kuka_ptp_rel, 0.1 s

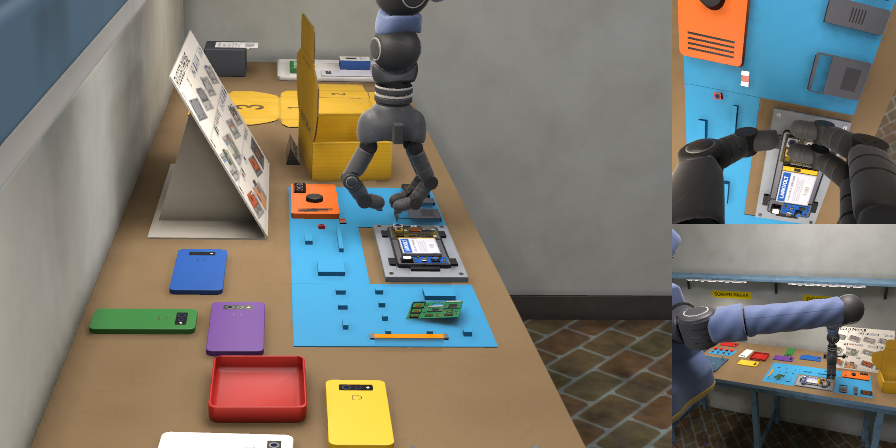R joints 99 51 -123 88 -64 6 -76, 803 -485 45, 1 0 -100, -92 -39 -1, 11, tips 0 -17 158, 15 16 160, -15 16 160. Torso joints 744. Base. Camera 515 1228 622, 20 -92 -33, -97 -22 3

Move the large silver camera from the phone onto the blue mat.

PTP_REL {A1 -0.18, A2 0.29, A3 -0.05, A4 0.49, A5 0.32, A6 -0.48, A7 -0.37}
GRIP(10.7)
